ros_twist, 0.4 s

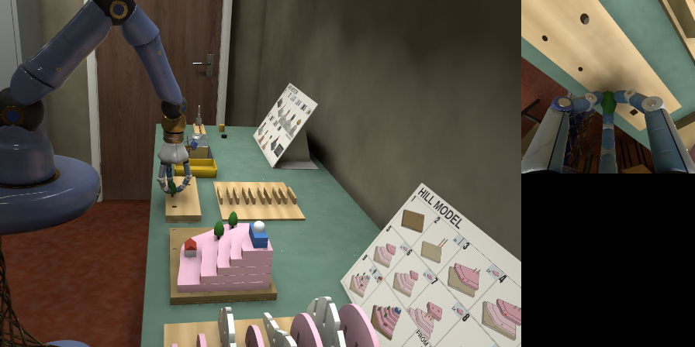R 427 141 56, 0 0 -100, 25 -97 0, 20, tips 0 -17 146, 16 9 146, -16 9 146. Base. Camera 389 -1132 617, 22 90 -36, 98 -20 9

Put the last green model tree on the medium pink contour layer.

twist: {linear: {x: 0.006, y: -0.006, z: 0.096}, angular: {x: -0.01, y: -0.02, z: 0.00}}
gripper: {position: 0.005}
thumb: {thumb_x: 0.000, thumb_y: 0.000, thumb_z: 0.000}
index: {index_x: 0.000, index_y: 0.000, index_z: 0.000}
middle: {middle_x: 0.000, middle_y: 0.000, middle_z: 0.000}
cmd_vel: {linear: {x: 0.000, y: 0.000}, angular: {z: 0.000}}
